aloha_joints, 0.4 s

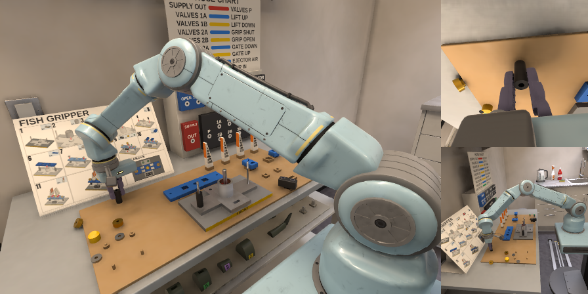R joints -14 59 21 69 -40 66 13, 645 269 42, -1 -1 -100, 13 -99 1, 17. Torso joints 515. Base. Camera -29 343 410, 76 -53 -37, -59 -80 -6
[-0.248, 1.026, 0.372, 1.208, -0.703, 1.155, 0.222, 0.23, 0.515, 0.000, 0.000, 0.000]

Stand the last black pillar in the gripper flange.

[-0.182, 0.897, 0.417, 1.314, -0.716, 1.196, 0.185, 0.14, 0.515, 0.000, 0.000, 0.000]
